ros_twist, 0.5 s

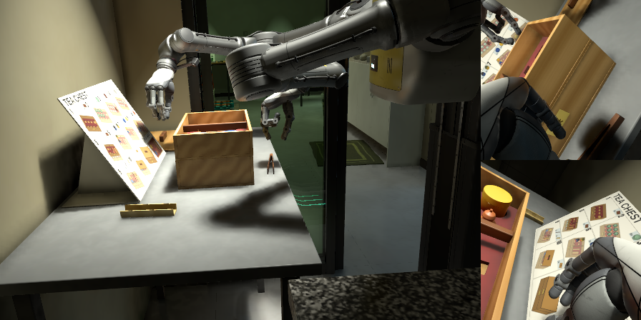R 724 -239 153, 3 9 -100, 34 93 9, 19, tips 16 33 134, 26 68 136, 7 68 135, -11 43 71. L 383 -139 93, 8 25 -97, -96 29 0, 16, tips 15 -28 134, 16 -73 136, 6 -47 80, -11 -43 71. Base. Camera 489 986 372, 0 -95 -30, -100 1 -5

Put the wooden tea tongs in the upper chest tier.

right_twist: {linear: {x: 0.000, y: 0.000, z: 0.000}, angular: {x: 0.00, y: 0.00, z: 0.00}}
right_gripper: {position: 0.019}
right_thumb: {thumb_x: 0.000, thumb_y: 0.000, thumb_z: 0.000}
right_index: {index_x: 0.000, index_y: 0.000, index_z: 0.000}
right_middle: {middle_x: 0.000, middle_y: 0.000, middle_z: 0.000}
right_ring: {ring_x: 0.000, ring_y: 0.000, ring_z: 0.000}
left_twist: {linear: {x: 0.034, y: 0.012, z: -0.055}, angular: {x: 0.00, y: 0.01, z: 0.32}}
left_gripper: {position: 0.016}
left_thumb: {thumb_x: 0.000, thumb_y: 0.000, thumb_z: 0.000}
left_index: {index_x: 0.000, index_y: 0.000, index_z: 0.000}
left_middle: {middle_x: 0.000, middle_y: 0.000, middle_z: 0.000}
left_ring: {ring_x: 0.000, ring_y: 0.000, ring_z: 0.000}
cmd_vel: {linear: {x: 0.000, y: 0.000}, angular: {z: 0.000}}
